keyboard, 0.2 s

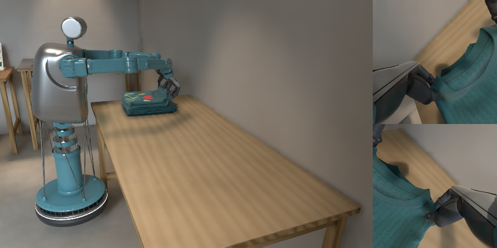R -89 538 1907, -29 95 -10, 89 30 33, 1, tips 21 33 125, 21 51 126, 4 47 125. L -165 538 2113, -29 95 -11, -89 -31 -33, 2, tips 6 -33 124, 21 -47 124, 9 -53 127. Base. Camera 649, 1 36 93, 100 -3 0

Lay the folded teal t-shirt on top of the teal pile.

R> f2 x1 L> f3 s1 x2
